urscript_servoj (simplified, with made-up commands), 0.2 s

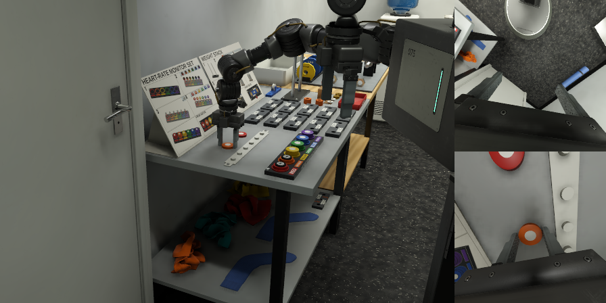R joints 88 57 -121 63 -60 13 40, 506 -602 14, 0 0 -100, -86 50 0, 49. L joints 155 13 -124 125 -39 42 -157, 371 110 384, 0 0 -100, 0 100 0, 110. Torso joints 746. Base. Camera 696 990 656, -11 -92 -39, -99 11 2
right: servoj([1.5283, 0.9999, -2.1071, 1.1054, -1.0396, 0.2267, 0.7001])
right: rq_move(142)
left: servoj([2.6988, 0.2281, -2.1717, 2.1902, -0.6879, 0.7398, -2.7486])
left: rq_move(0)
set_torso([0.746])
set_base([0.000, 0.000, 0.0000])

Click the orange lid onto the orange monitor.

right: servoj([1.5273, 0.9985, -2.1074, 1.1020, -1.0393, 0.2287, 0.6987])
right: rq_move(243)
set_base([0.000, 0.000, 0.0002])
